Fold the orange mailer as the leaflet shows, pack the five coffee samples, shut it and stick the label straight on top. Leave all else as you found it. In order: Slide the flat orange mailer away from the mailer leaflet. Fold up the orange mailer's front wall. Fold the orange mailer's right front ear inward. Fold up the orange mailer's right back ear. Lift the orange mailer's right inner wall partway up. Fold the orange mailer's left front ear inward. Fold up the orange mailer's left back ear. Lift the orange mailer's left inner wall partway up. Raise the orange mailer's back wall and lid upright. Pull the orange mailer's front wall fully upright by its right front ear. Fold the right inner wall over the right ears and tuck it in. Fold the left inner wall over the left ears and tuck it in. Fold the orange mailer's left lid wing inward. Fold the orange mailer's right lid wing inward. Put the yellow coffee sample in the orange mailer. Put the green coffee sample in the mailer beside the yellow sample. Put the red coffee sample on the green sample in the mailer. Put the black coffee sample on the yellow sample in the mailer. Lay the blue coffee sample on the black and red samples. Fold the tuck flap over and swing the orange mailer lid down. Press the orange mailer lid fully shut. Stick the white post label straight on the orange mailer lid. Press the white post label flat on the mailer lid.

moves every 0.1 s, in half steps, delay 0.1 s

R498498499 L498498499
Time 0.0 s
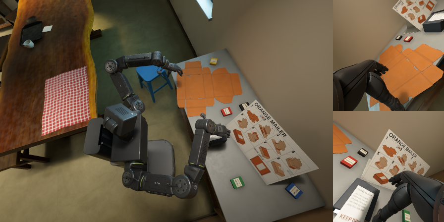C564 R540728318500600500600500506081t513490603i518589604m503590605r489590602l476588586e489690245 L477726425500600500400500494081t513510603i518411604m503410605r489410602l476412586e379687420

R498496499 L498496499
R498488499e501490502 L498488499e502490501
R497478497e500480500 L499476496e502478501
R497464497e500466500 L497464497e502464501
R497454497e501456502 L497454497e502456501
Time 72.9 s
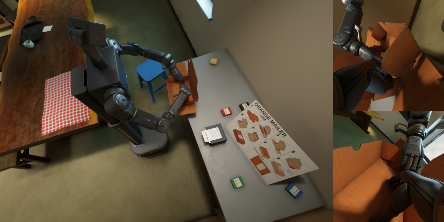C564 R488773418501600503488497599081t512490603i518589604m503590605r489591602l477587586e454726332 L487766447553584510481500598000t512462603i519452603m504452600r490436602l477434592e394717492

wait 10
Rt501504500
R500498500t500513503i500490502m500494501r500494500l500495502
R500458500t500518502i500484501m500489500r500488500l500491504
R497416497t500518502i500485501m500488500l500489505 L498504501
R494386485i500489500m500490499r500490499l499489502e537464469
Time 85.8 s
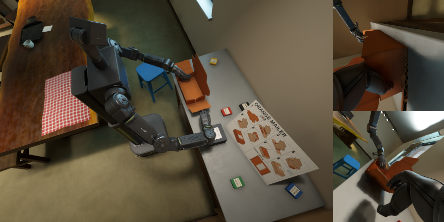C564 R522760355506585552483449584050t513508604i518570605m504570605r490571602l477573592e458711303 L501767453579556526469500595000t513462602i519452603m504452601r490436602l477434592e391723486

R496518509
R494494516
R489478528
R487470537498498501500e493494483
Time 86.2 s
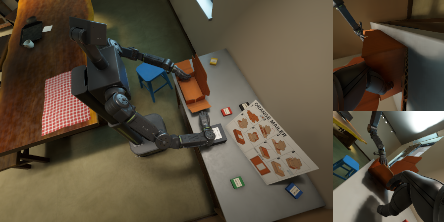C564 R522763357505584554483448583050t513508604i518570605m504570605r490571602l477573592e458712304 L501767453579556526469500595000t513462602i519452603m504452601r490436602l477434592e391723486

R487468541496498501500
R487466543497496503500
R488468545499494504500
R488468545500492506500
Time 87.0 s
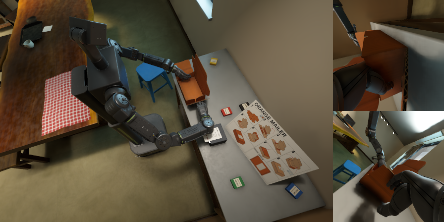C564 R517753372497586550479450584049t513508604i518570605m504570605r490571602l477573592e460710305 L501767453579556526469500595000t513462602i519452603m504452601r490436602l477434592e391723486

R486480554487490506500
R486482554487490506500
R485488556487490504500
R485494556486492502500
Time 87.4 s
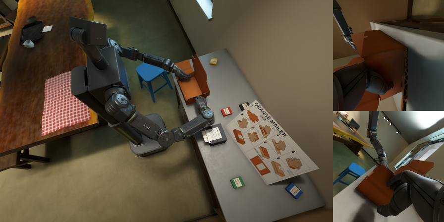C564 R515749381491590543476456587050t513508604i518570605m503571606r490571602l477573592e464709309 L500767453579556526469500595000t513462602i519452603m504452601r490436602l477434592e391723486

R484498554485496500500m501501499e520490526
R484504552485498498500
R485508550484500496500
R483514550482500495500
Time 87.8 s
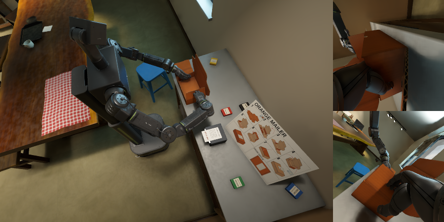C564 R513750390490593534473464590049t513508604i518570605m503570605r490571602l477573592e467707313 L500767453579556526469500595000t513462602i519452603m504452601r490436602l477434592e391723486

R484522548479500493500
R487532541477500492500i500504500
R488540532477500492500m500502501
R493546519479500493500i500505500
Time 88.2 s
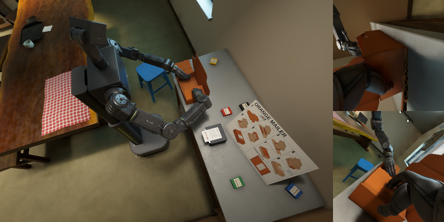C564 R510754397493597522472477593049t513508604i518568605m504571605r490571602l477573592e468707318 L500767453579556526469500595000t513462602i519452603m504452601r490436602l477434592e391723486

R496546509484500494500i500504500
R497534503i500500501
Ri500499500
R498506499i500498500m499500501
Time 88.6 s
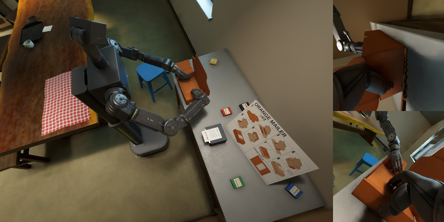C564 R510761399496599514472485595051t513508604i518572606m504572605r490571602l477573592e469708321 L500767453579556526468500595000t513462602i519452603m504452601r490436602l477434592e391723486

hold
Ri500499500
Rm500498500
R499504498498500499500t500503500m500500499r500497500l500498500
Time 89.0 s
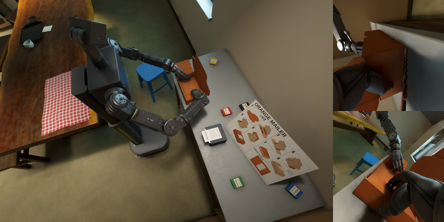C564 R510761399496599514472485595051t513508604i518571605m503573606r490571602l477573592e469708321 L500767453579556526468500595000t513462602i519452603m504452601r490436602l477434592e391723486

R502520493491500496500t500505500r500495500l500496500
R504538491485500492500t500505500r500495500l500496500
R506546492484502480500t500505500r500495500l500496500
R507546494487502468500t500504500i500499500r500501500l500496500
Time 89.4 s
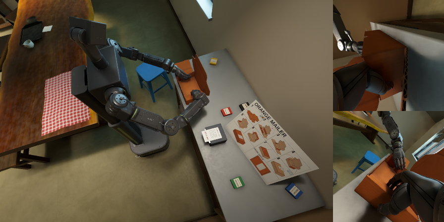C564 R510765398499600509471491595047t513513604i518571605m503573605r490568602l477568592e468709322 L500767453579556526468500595000t513462602i519452603m504452601r490436602l477434592e391723486

R509536493493502458500t500504500i500500501r500501500l500496500
R512524492496502457500t500503500i500500501l500496500
R509514493498502469500t500503500i500499500l500496500
Rt500503500i500503499l500496500
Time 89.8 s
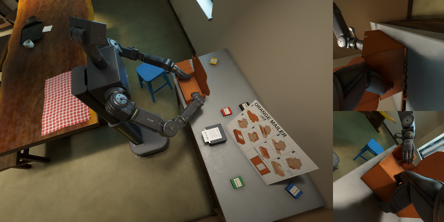C564 R513771396522597504472502596044t513517604i518573606m503573605r490569602l477564592e466710318 L500767453579556526468500595000t513462602i519452603m504452601r490436602l477434592e391723486

Rt500503500l500501500
Rt500503500i500503500
Rt500503500
Rt500503500
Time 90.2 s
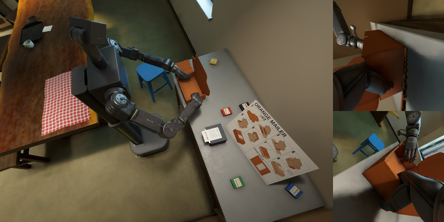C564 R514771396526597504472504596041t513521604i518576605m503573605r490570602l477564592e466710317 L500767453579556526468500595000t513462602i519452603m504452601r490436602l477434592e391723486

Rt499498500i500495500m500495500r500501500l500495500
Rt500510500i500485500m500490501l499488500
Rt504528493i502491502m500501501l499494500
Rt504529491i502483498m500491500r500488500l500489499
Rt505527488i502483498m500491502r498490501l499489499
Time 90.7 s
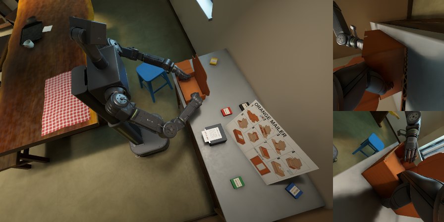C564 R513771396526597504472504596026t514531604i519569607m503569606r490570602l476559592e466710317 L500767453579556526468500595000t513462602i519452603m504452601r490436602l477434592e391723485

Rt506533482i502483498m500484496r499484497l499489500
R500500500500500500500t505533481i501486499m500484495r499484496
Rt505534481i500490499m500487496r500484495
Rt504532481i500495499m500492498r501485494
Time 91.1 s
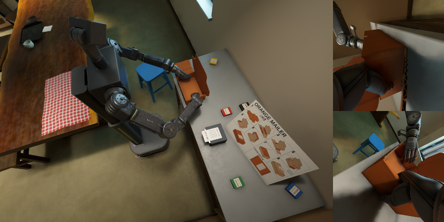C564 R514771396526597504472504596012t515534604i522560606m503558604r487556601l477554593e466710317 L500767453579556526469500595000t513462602i519452603m504452601r490436602l477434592e391723486

Rt504530482i500499500m500493498r503485493
Ri501502500m501490495r503487494l500495499
Rt503526484i502501500m501488494
hold
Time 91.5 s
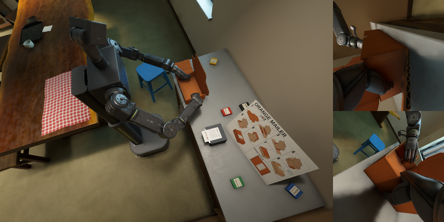C564 R514771396526597504471504596005t516538603i522557605m503554603r487553600l477553593e466710317 L500767453579555526469500595000t513462602i519452603m504452601r490436602l477434592e391723486

Ri501498500
Ri500494499
R501498502505504488500i499491497e496498487
R502496499510504476500i499490497
R502496499511502466500t503527483m501490495
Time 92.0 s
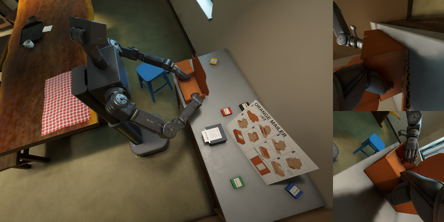C564 R514771396531595505471504596004t516537603i524554604m503553603r487553600l477552593e465710316 L500767453579555526469500595000t513462602i519452603m504452601r490436602l477434592e391723486

R503494497513502463500
R503494497514502461500
R505496496514502461500
R505498496514502461500
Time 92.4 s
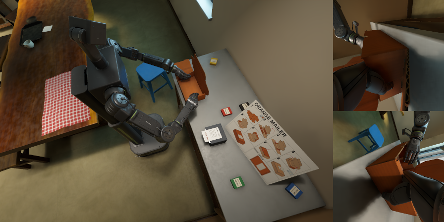C564 R515770396550586511472504596004t518537603i525554604m503553603r487552600l476552593e462712310 L500767453579555526468500595000t513462602i519452603m504452601r490436602l477434592e391723485

R507502496514502463500
R509510493514502467500l500494499
R509518493511500472500t497528483i497491497l500493499 L499510498502500499500
R508522492509500479500t497529483i497489497l500493499
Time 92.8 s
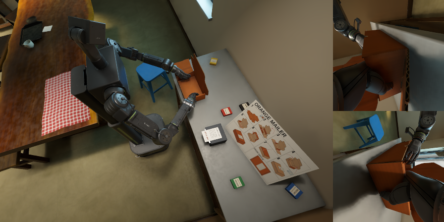C564 R515769397562577514474504596004t523536603i525552604m504552602r488551600l476551593e458714308 L500767454580554527468500595000t512462602i519452603m504452601r490436602l477434592e391723485

Ri496489496
Ri496489496 L501510498
hold
hold
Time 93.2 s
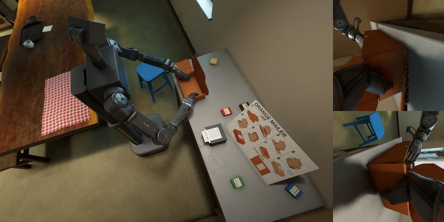C564 R515769397563577513474504597004t523535604i526551604m504551602r488551599l476550593e458715309 L500767454579555527468500595000t513462602i519452603m504452601r490436602l477434592e391724485

R507520490t498525487i496492497m500494497r501492497l500495499
Rt498510496i498497499m500498499r501497499l500498500
Rt500499500i500501500m500501500r500501500l500501500
Rt499499500m500501500r500501500l500502500
Rt499499500i501501500m500502500r500502500l500501499
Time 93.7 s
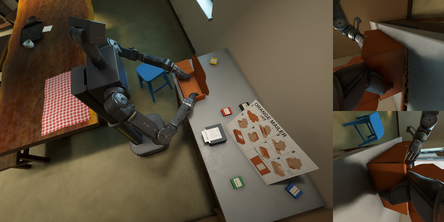C564 R516769397563576514475504597007t524533604i527553604m503553602r488552600l477551593e458715308 L500767454579555527468500595000t513462602i519452603m504452601r490436602l477434592e391724485

Rt499498500i501502500m500502500r500502500l499502499
Rt496492500i499506500m500506501r500506501l499509500
Rt493485500i495511501m500510502r501510501l500511499
Rt492488500i494509501m500509502r501508502l501507499
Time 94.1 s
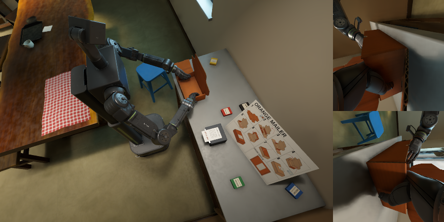C564 R516769397565575514475503597016t522529604i527557604m503557603r487556601l476557593e457715308 L500767454579556527468500595000t513462602i519452603m504452601r490436602l477434592e391724485

Rt493492501i494503501r502504501l501504499
Rt496497500i496498500m500500501r501499501
Ri497497500m500498501
Rt499500500i498498500m500497501
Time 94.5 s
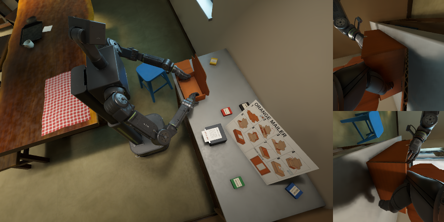C564 R516769397565574514476503597032t514518604i520562605m503564605r489562602l477563592e457716308 L500767453579556527468500595000t513462602i519452603m504452601r490436602l477434592e391724485

Rt499500500
R501518489i499500500
R499504490499496504500
R497486490497494519500
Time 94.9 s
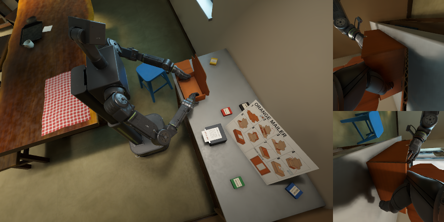C564 R516769397565575514475503597030t513518604i518561605m503561606r489561602l477563592e457715308 L500767453579556527468500595000t513462602i519452603m504452601r490436602l477434592e391724484

R496468493496494530500
R495452495496494537500
R491444498494496539500
R491442498493496541500
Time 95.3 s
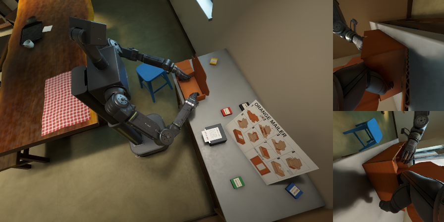C564 R515764395550586513473501596030t513518604i518561605m503561606r489561602l477563592e463708307 L500767453579556527468500595000t513462602i519452603m504452601r490436602l477434592e391724485

R495444495491498542500
R495446491489498543500
R498456486492498544500
R500470484495498543500l500499500
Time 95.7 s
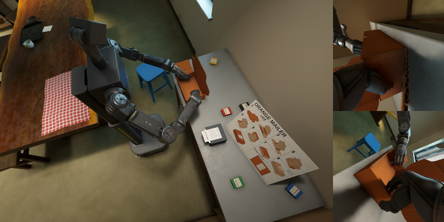C564 R514755394527596508472500596030t513518604i518561605m503561606r489561602l477563592e468703310 L500767453579556527468500595000t513462602i519452603m504452601r490436602l477434592e391724485

R503492487501498533500
R502508491502498520500
R499520496
R498524499
